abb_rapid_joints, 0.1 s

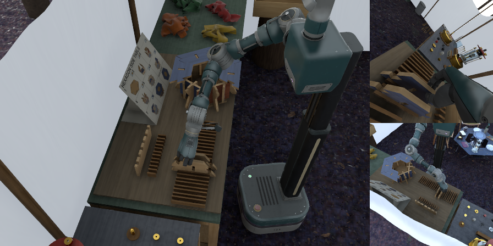R joints 56 13 -85 79 50 -42 -8, 536 153 916, 21 -5 -98, 27 96 1, 7, tips 15 36 124, 23 58 125, 6 58 125, -10 40 62, -21 39 56. Torso joints 859. Base. Camera 570 966 2191, -3 -63 -78, -100 9 -4
MoveAbsJ [55.7,13.1,-84.8,78.6,50.4,-42.1,-8.4], vmax, fine, tool0;
g_MoveTo 7.0;
Set_thumb [15.0,35.7,124.0];
Set_index [23.4,57.7,125.3];
Set_middle [5.8,57.8,124.6];
Set_ring [-9.6,39.8,62.4];
Set_little [-20.7,39.0,56.3];
Set_torso [859.4];
Set_base [0.0,0.0,0.0];

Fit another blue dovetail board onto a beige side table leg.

MoveAbsJ [57.6,14.1,-83.7,82.0,51.1,-45.1,-7.1], vmax, fine, tool0;
g_MoveTo 0.0;
Set_thumb [17.0,52.9,117.8];
Set_index [21.8,48.6,122.4];
Set_middle [5.9,49.9,121.9];
Set_ring [-9.6,39.9,60.2];
Set_little [-20.7,39.1,54.3];
